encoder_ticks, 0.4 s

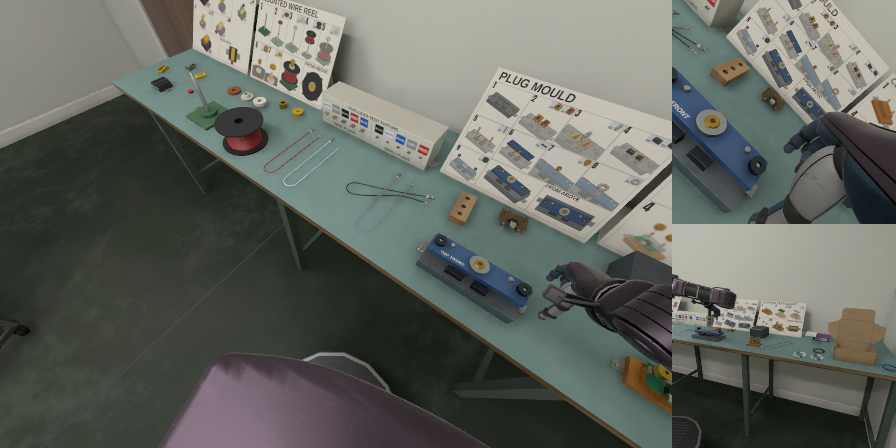R joints 27 76 -38 141 40 -79 69, 392 -257 161, 0 0 -100, 99 -16 0, 45, tips 13 0 105, 12 78 106, 5 37 62, -8 34 55, -18 33 50. Torso joints 692. Base. Camera 115 25 601, 51 22 -83, 40 -92 0
2355,2914,1618,3649,2502,1147,2837,45,13,0,105,12,78,106,5,37,62,-8,34,55,-18,33,50,692,0,0,2048

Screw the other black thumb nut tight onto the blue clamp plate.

done
